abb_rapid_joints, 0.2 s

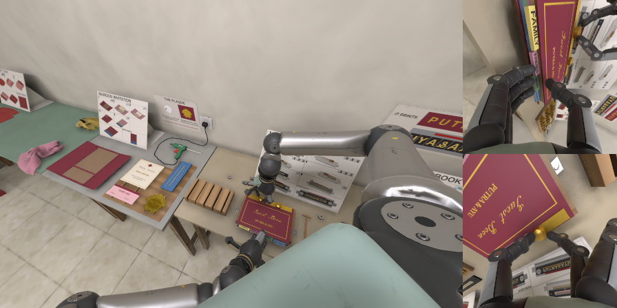R joints 63 65 -86 117 -77 -19 131, 396 -319 88, 0 0 -100, 99 15 0, 18, tips 0 -17 144, 23 102 130, 0 19 147, -23 100 132. L joints 34 12 -112 108 27 -48 -147, 257 -231 67, 37 -72 -58, 26 -52 81, 16, tips 0 18 144, 23 -16 147, 0 -16 147, -23 -16 146. Torso joints 829. Base. Head -26 46. Camera 124 -36 756, 62 -30 -72, -44 -90 0
T_ROB_R: MoveAbsJ [63.0,64.7,-85.5,116.8,-76.8,-19.4,131.1], vmax, fine, tool0;
T_ROB_R: g_MoveTo 18.0;
T_ROB_R: Set_thumb [0.0,-16.5,143.7];
T_ROB_R: Set_index [23.0,102.3,129.5];
T_ROB_R: Set_middle [0.0,19.2,146.7];
T_ROB_R: Set_ring [-23.0,99.9,131.6];
T_ROB_L: MoveAbsJ [34.2,11.8,-112.5,107.7,27.4,-48.0,-146.9], vmax, fine, tool0;
T_ROB_L: g_MoveTo 16.2;
T_ROB_L: Set_thumb [0.0,17.8,144.4];
T_ROB_L: Set_index [23.0,-15.9,146.8];
T_ROB_L: Set_middle [0.0,-16.1,146.5];
T_ROB_L: Set_ring [-23.0,-15.9,146.3];
Set_torso [829.0];
Set_base [0.0,0.0,0.0];
Set_head [-26.0,46.2];

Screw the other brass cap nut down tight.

T_ROB_R: MoveAbsJ [63.0,64.9,-86.2,116.4,-75.8,-19.5,103.9], vmax, fine, tool0;
T_ROB_R: g_MoveTo 29.6;
T_ROB_R: Set_thumb [0.0,-26.1,145.2];
T_ROB_R: Set_index [23.0,102.2,130.1];
T_ROB_R: Set_middle [0.0,21.7,146.8];
T_ROB_R: Set_ring [-23.0,103.5,128.6];
T_ROB_L: MoveAbsJ [34.3,11.7,-112.5,107.7,27.4,-48.1,-147.0], vmax, fine, tool0;
T_ROB_L: g_MoveTo 16.5;
T_ROB_L: Set_thumb [0.0,18.7,144.3];
T_ROB_L: Set_index [23.0,-9.0,144.5];
T_ROB_L: Set_middle [0.0,-16.7,146.4];
T_ROB_L: Set_ring [-23.0,-16.0,146.1];
Set_base [-0.1,-0.1,0.0];
Set_head [-25.9,46.3];
